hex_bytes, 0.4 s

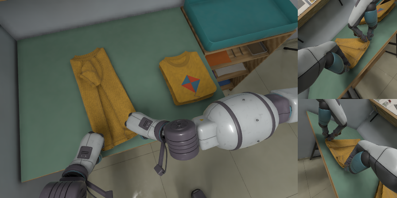R -27 668 148, -7 99 12, -83 -12 54, 0, tips 19 48 154, 25 64 155, 6 62 154. L -168 668 77, -5 99 12, -6 12 -99, 0, tips 15 -51 153, 27 -65 155, 6 -63 155. Base. Camera 721, 2 93 38, 100 -2 0

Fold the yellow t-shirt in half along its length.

8C06BA79F8017FE80DFFF8008008008008008008008008008BC94F79C8017FA7D9FFF800800800800800800800800800800800800
